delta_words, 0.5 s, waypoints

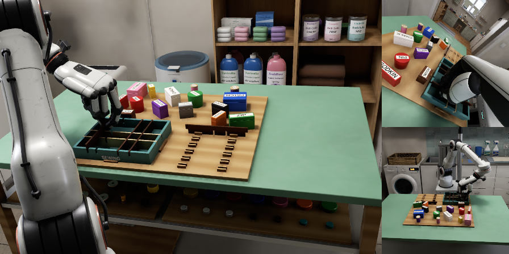R -279 501 1001, 9 100 0, 96 -8 -26, 0, tips 21 55 176, 34 74 178, 9 75 177, -14 61 80, -31 59 72. Base. Camera 559, -4 47 88, 100 8 0

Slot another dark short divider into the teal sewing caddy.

R right 1 down 4 away 4 tipaway 0 open 1t501516494i498492497m499492496r500500500l501500500 B500500500
